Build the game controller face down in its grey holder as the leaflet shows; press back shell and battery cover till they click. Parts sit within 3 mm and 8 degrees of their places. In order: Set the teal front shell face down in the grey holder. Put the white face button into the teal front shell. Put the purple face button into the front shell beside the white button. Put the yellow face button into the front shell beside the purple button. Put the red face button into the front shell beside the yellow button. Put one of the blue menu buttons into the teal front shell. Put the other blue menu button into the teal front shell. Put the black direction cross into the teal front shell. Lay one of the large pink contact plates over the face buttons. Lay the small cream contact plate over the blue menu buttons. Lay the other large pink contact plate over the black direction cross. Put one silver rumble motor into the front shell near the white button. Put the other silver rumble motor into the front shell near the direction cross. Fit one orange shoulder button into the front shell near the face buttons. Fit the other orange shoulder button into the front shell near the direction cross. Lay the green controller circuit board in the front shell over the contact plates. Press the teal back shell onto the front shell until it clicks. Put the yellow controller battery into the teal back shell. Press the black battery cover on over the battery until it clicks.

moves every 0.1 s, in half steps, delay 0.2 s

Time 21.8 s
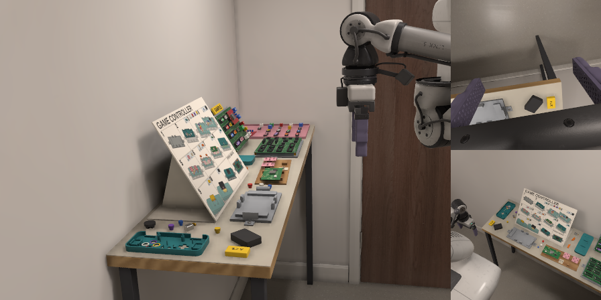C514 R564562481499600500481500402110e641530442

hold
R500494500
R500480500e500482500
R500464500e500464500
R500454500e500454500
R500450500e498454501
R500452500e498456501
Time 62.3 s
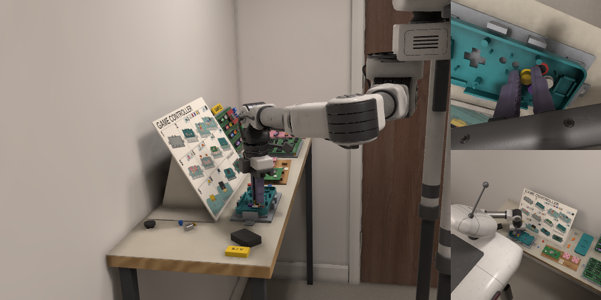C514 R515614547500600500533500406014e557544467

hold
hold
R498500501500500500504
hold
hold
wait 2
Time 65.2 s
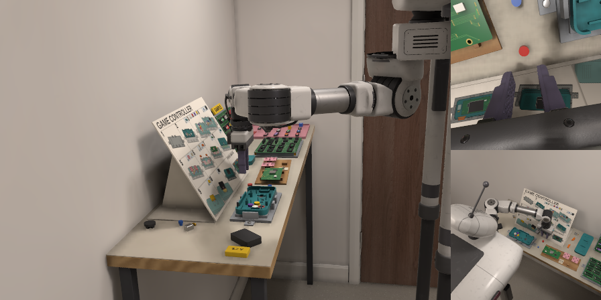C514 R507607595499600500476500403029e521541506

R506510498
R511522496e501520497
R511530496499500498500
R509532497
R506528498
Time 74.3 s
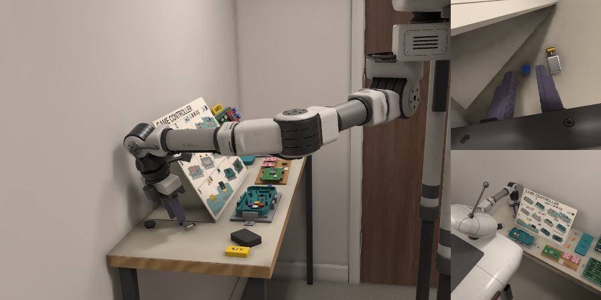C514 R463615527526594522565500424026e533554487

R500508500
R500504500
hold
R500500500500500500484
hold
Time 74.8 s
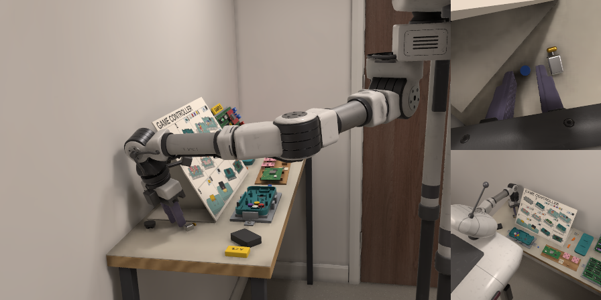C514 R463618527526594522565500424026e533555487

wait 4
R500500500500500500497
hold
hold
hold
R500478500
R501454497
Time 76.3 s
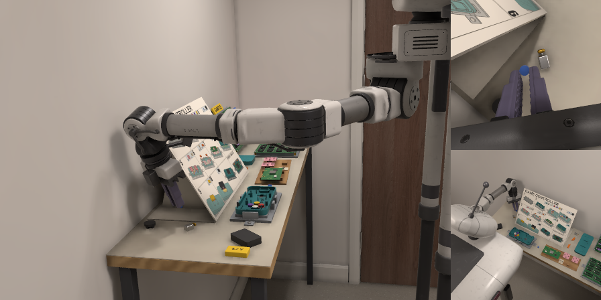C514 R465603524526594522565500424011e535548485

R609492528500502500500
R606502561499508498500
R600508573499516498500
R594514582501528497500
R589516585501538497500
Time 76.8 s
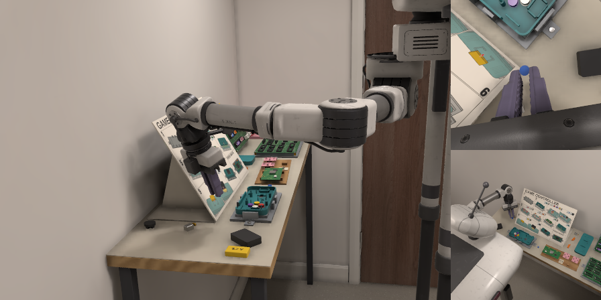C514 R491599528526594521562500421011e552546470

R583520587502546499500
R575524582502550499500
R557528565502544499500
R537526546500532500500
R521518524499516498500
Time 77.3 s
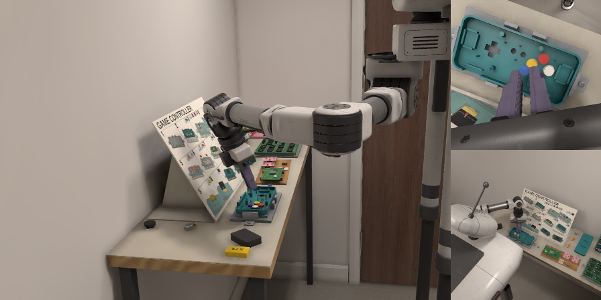C514 R513604549532594510528500404011e550549471

R507508508
hold
hold
hold
R500506500
R500512500
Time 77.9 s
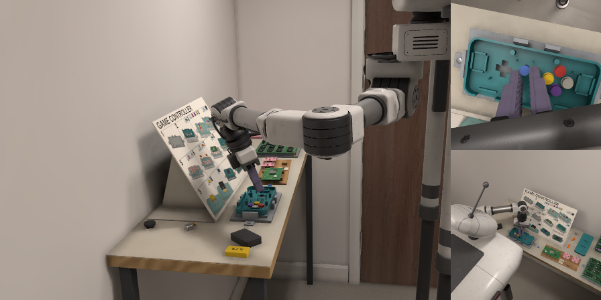C514 R516607553534594506518500402011e546551474

R500518500
R500520500
R500518500
R498516501
R498512501
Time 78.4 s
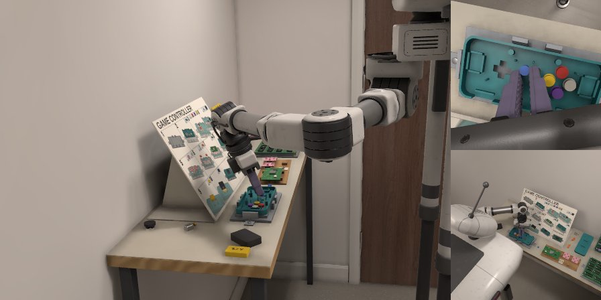C514 R516611553534594506518500402011e546553474

R501510502
R500506500
R500506500
hold
hold
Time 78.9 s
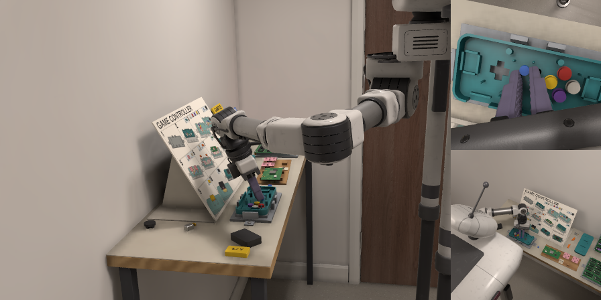C514 R516614554534594506518500402011e546554475

hold
R500498500500500500503
hold
R500500500
hold
hold
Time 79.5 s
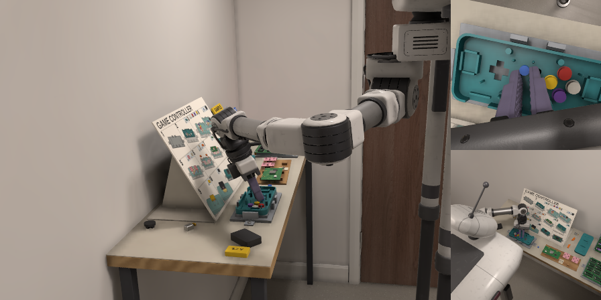C514 R516614554534594506518500402011e546554475

hold
hold
hold
R500478500
R508456499501500502512
R544454504499492504500
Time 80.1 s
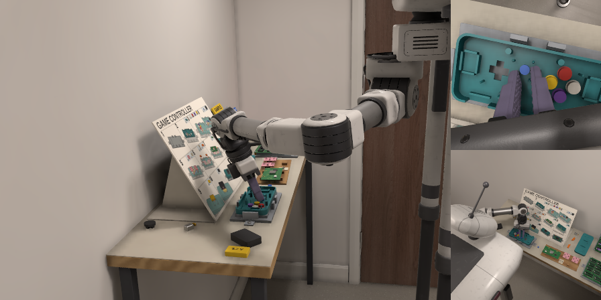C514 R516614554534594506518500402014e546554475

R578464511498480507500
R578474534496466514500
R552482558494454519500
R509492581490446520500
R473500592488442519500e418470569
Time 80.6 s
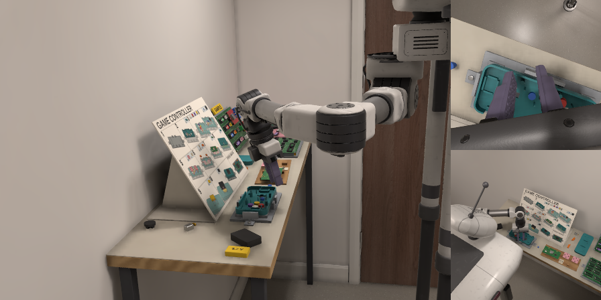C514 R530604559524597510536500407026e552549470

R459506595486442520500e408470583
R461510590485444518500e412470594
R477514569486454513500e431478581
R490518546491468510500
R499512522496482506500
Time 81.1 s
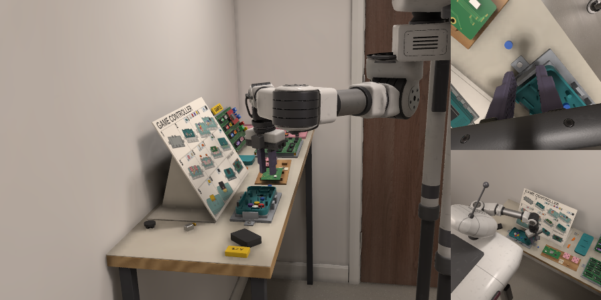C514 R524605582503600504577500436026e533540488

R500504506
hold
hold
R506516506
R513532512
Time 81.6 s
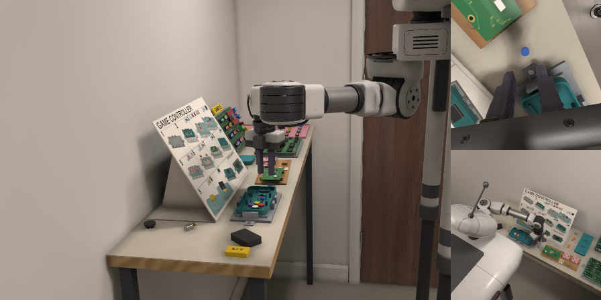C514 R523607586500600501583501445026e527539496

R511538509
R503532503
R500524500
R500518500
R500514500
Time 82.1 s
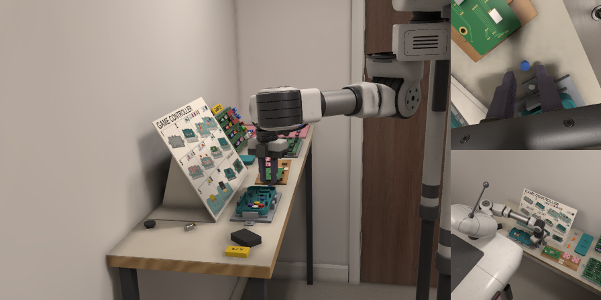C514 R525614588500600501583501445026e525542498

R500512500
hold
hold
R500500500500500500484
hold
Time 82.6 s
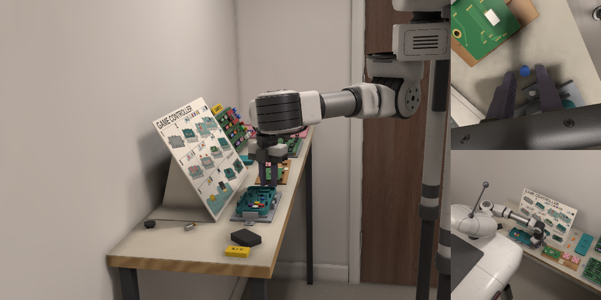C514 R525617588500600501583501445026e525544498

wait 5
R500500500500500500497
hold
hold
R500478500
R498456494500498500500
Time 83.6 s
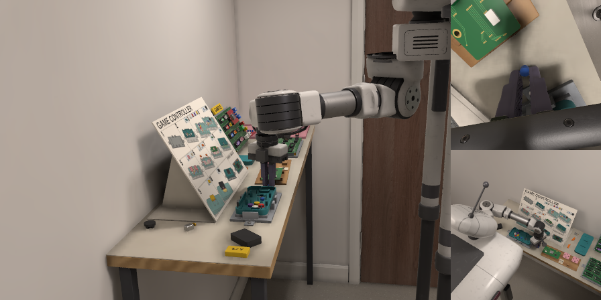C514 R525617588500600501583501445011e525544498

R493444468500492500500
R488442436500484500500
R480456407500478500500
R477476392499472498500e584492407
R477494385499470498500
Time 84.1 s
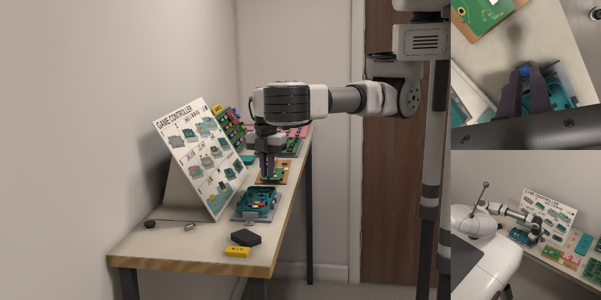C514 R524606581499600501586501450011e530538491

R476504390500472500500
R481514409498478501500
R485520433498484501500
R492516465500490500500
R498508488
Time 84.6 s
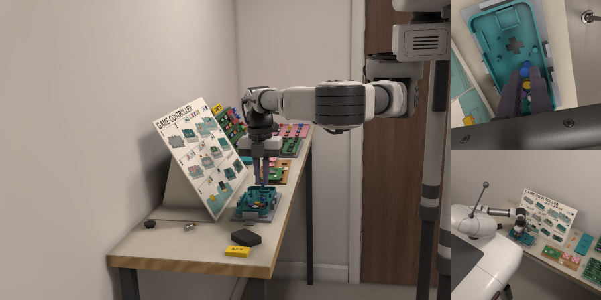C514 R518605553500600501596501472011e553537470

hold
R499500503
hold
hold
R500508500
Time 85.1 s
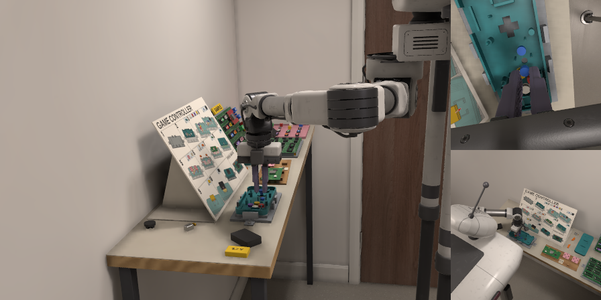C514 R517607549500600501597501476011e557538467

R500518500
R500522500
R500520500
R500516500
R500514500
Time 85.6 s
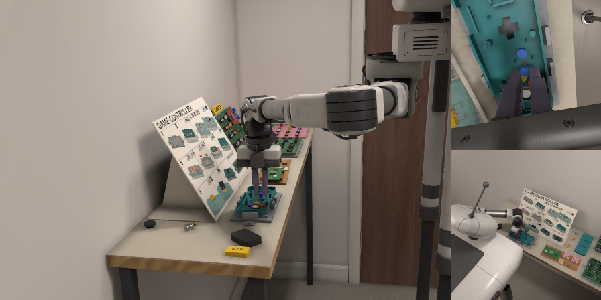C514 R517610549500600501597501476011e556539468

R500510500
R500506500
R500504500
hold
hold
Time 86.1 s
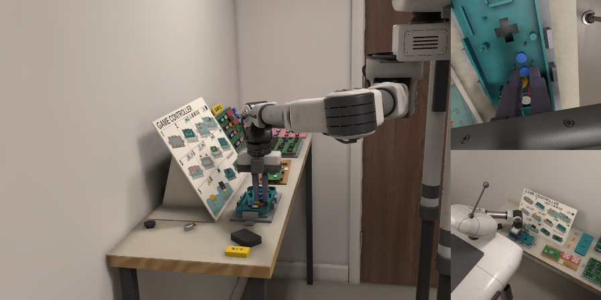C514 R517613549500600501597500476011e556541468

hold
R500500500498500501503
hold
hold
hold
hold
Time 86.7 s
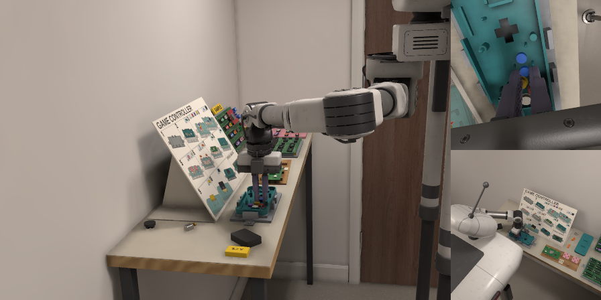C514 R517613549499600500597501476011e555541468

hold
hold
R499476498
R494454496502498499530
R475450477508486497500
R451462456516472497500
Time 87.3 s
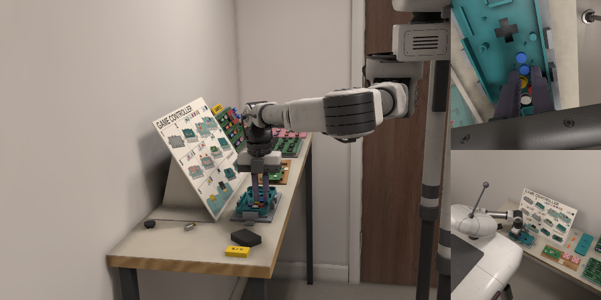C514 R517612549499600500597501476014e556540468

R426474435525458498500e557534468
R413484420532448500500
R407492414535444503500
R402496418534442507500
R394500427531442510500
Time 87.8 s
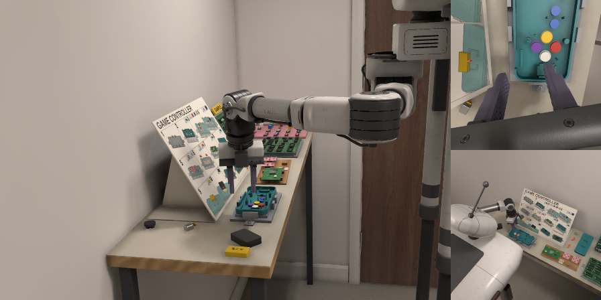C514 R502602535499599517600500506044e567544462

R383506439530442513500
R370510461527446516500
R363514484521452518500
R365516515516462516500
R376518539511472513500
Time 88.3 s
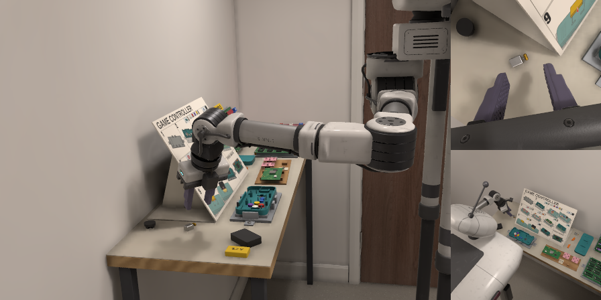C514 R473603517475589539584499555044e571556461

R406516554505484509500
R443514554502492506500
R472508535
R491502516
R499500504500500500500
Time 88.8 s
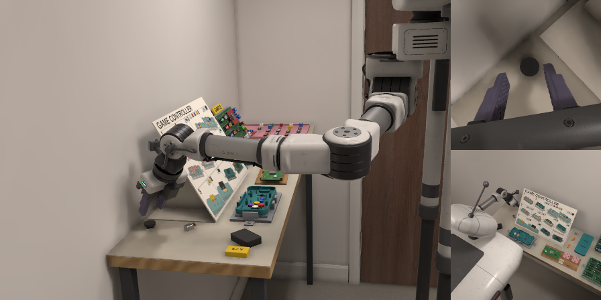C514 R445607526459582540569500572044e554561470

hold
R501500497
R507496478498496501500
R515494457497488499500
R519492445496474495500
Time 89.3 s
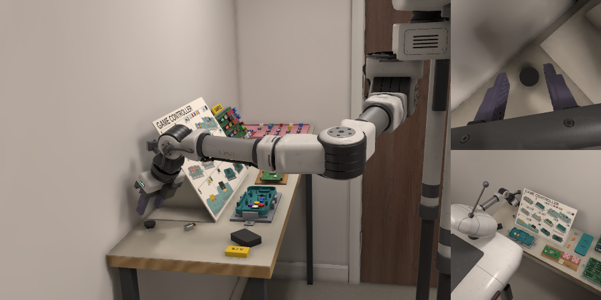C514 R444608527459582540569500572044e553561471

R520494442495458491500
R518496449494446487500
R517498458492440484500
R514498468494438483500
R515500476497436484500
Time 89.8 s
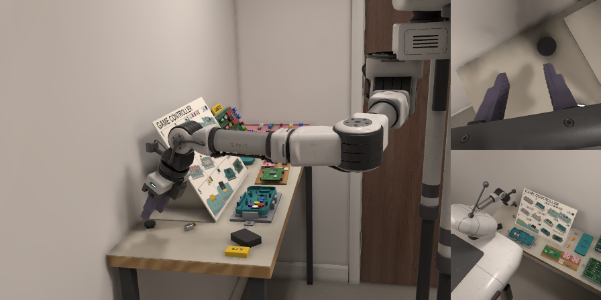C514 R449606514454586523545500589044e559555466

R514500480499436484500e479478512
R514500485500436483500
R511500488502436482500
R512500492503436484500
R513500495506436485500
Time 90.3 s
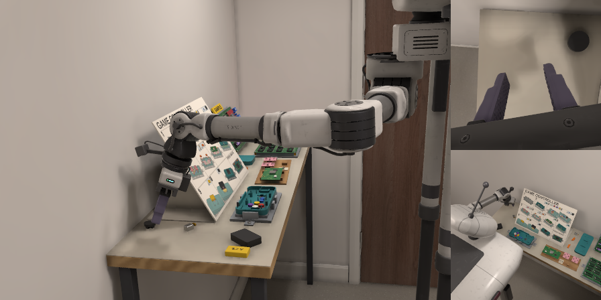C514 R453606507463593496489499599044e555547468

R512500498507436485500
R511502500510438486500
R510502503511438488500
R510502503513436489500
R508502506513436489500
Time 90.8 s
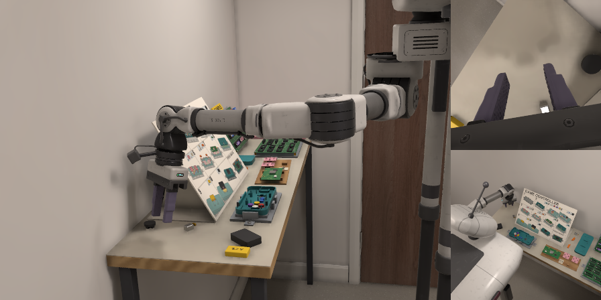C514 R456606506482597486436500577044e547544474

R509502507514438491500
R508500510515438495500
R506500511516438497500
R504502511516438497500
R502504512516436499500
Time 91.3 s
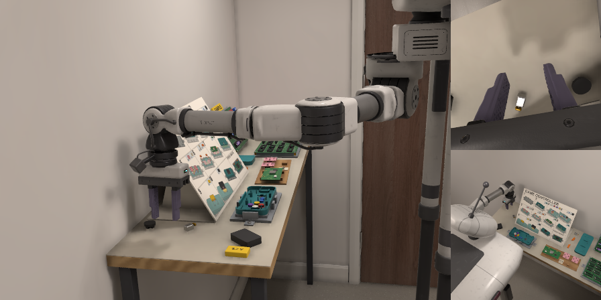C514 R458606508497600493404499528044e543546477

R502504512518436502500
R503502514517438505500e520526485
R500504513515438506500
R496504514515438506500
R498504511513440508500
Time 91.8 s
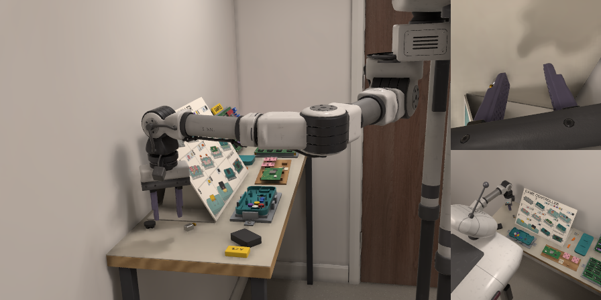C514 R459607511497600507404499471044e545551475

R500506511511450509500
R499506509508464506500
R498506505505480502500
hold
hold
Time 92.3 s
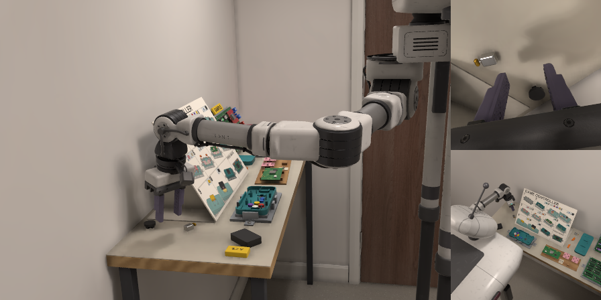C514 R459608514485598514429500429044e550555471

hold
R490494508504510505500
R479490518510522511500
R466496531520534516500
R459504540528544520500
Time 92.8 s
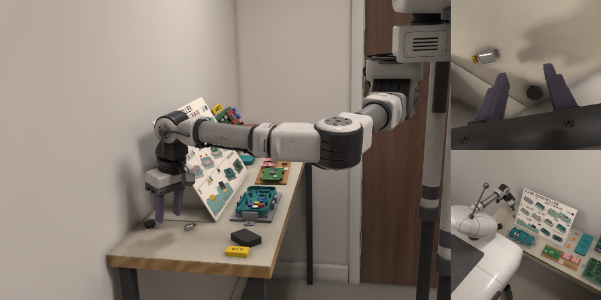C514 R458608515484597516429500429044e551556471

R454512544531548521500
R456518543532546519500
R467526533525536512500
R478530522518524509500
R489524512510512505500
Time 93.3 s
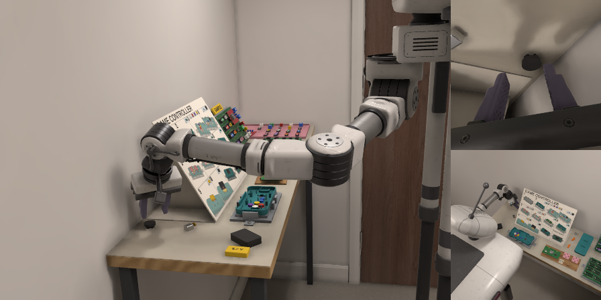C514 R447610525481587546408500460044e546567477

R497516503
R499514498
R499514498498500501500
R500514500
R500510500500500500481
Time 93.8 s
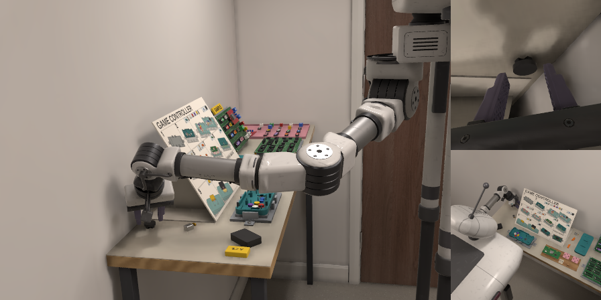C514 R444616528483582555404500471044e543572481

hold
hold
hold
hold
hold
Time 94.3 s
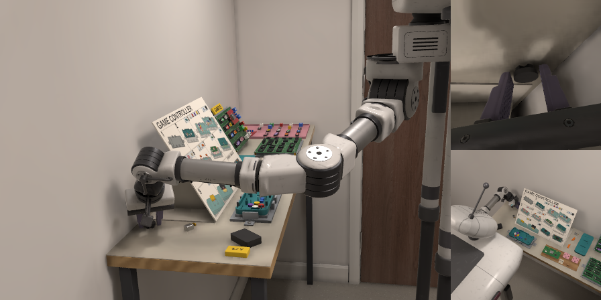C514 R444618528483582555404500471029e543573482

R500500500500500500496
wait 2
R504482499500502500500
R509464495500508500500
R524462485500524500500
R542474475500540500500
R558484465500554500500
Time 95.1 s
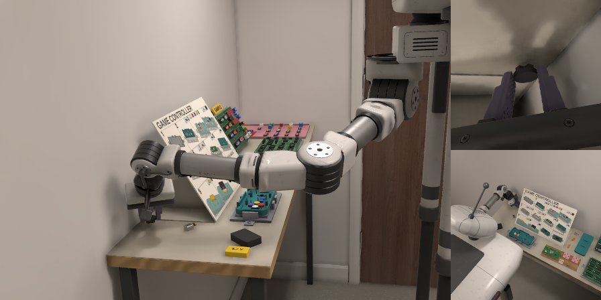C514 R446613527486582556403499476029e543571481

R568490459500562500500
R573496455499566498500
R573502454499568498500
R570506452499568498500e498480501
R566510454499564498500e498462494
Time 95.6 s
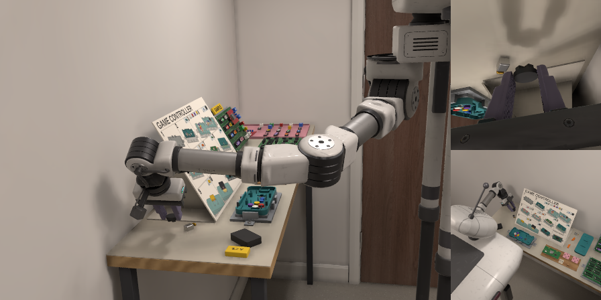C514 R462610517515582555404499528029e543567479

R555516462500552500500e500458489
R539520472500536500500e501472491
R521518486500520500500e499486496
R507516495e500494500
R500514500e498496501
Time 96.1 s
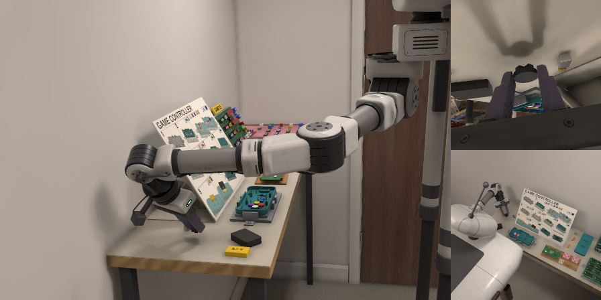C514 R476614507539582542427500568029e544559478

R500516500e496502501
R500512500
R500508500
hold
R500502500
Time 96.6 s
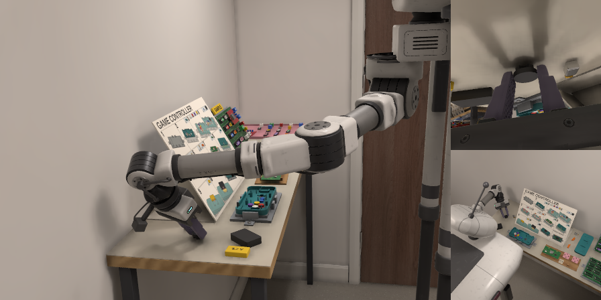C514 R477617507539582542428499569029e543559478

hold
hold
R500500500500500500512
hold
hold
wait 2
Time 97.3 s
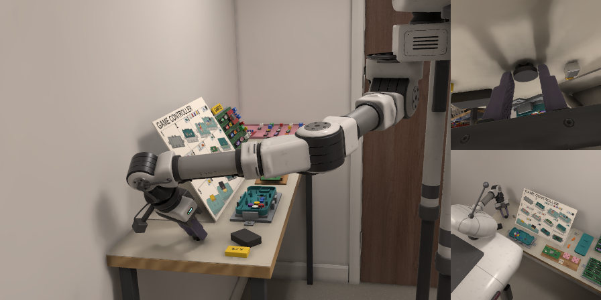C514 R477617507539582542428499569038e543559478

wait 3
R497478499
R493458498498500501504
R482454496495504504500e486458507
R471464491491510510500e479460514
R468478486482520521500
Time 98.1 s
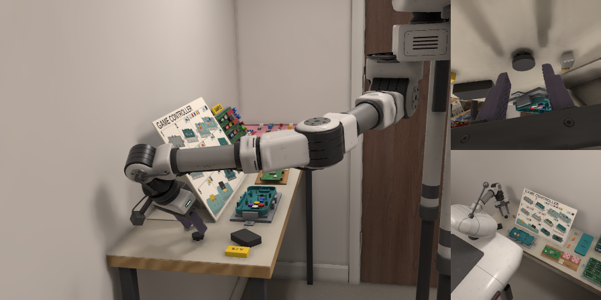C514 R476612506539582541428500569042e543557478

R469490483473528531500
R471496483469534538500
R469498483470536542500
R469500485475534543500
R468500488481530536500
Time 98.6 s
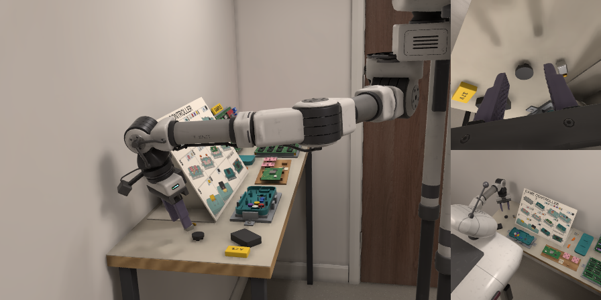C514 R467608503523596515446500584045e542547478

R466506488488520525500
R466510488494510515500
R479510495
R493504498
hold
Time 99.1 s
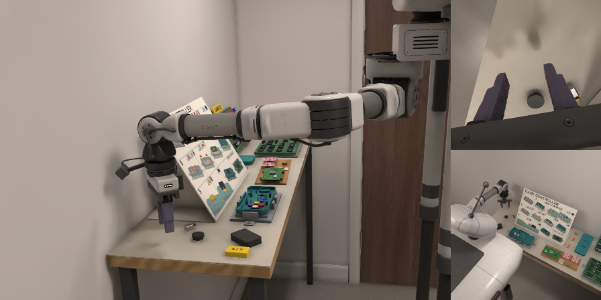C514 R459609500500600500463500593045e546543475

hold
hold
R517494507500490500500
R539490516500478500500
R566498526500466500500
R582512535500458500500
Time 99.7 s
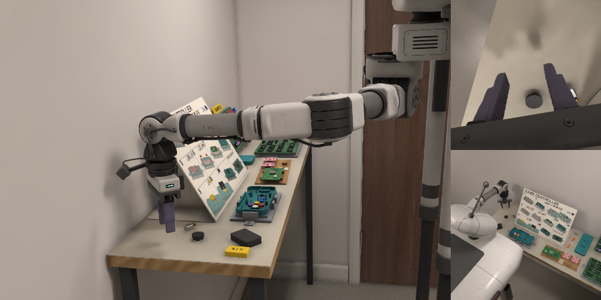C514 R461608501500600500458500591045e546543474

R573528532499462498500
R550536523499472498500
R525530512500484500500
R508518504
R502514499
